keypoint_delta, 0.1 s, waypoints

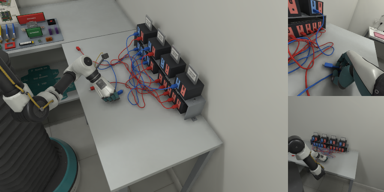R -96 827 727, 35 91 22, 59 -3 -81, 3, tips 18 34 106, 18 61 108, 6 43 75, -10 40 66, -22 39 59. Base. Camera 825, 4 75 66, 100 -6 0

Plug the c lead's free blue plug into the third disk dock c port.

R502500500496501505502500496t499494503i500500500m500500502r500500499l500500500 B500500500
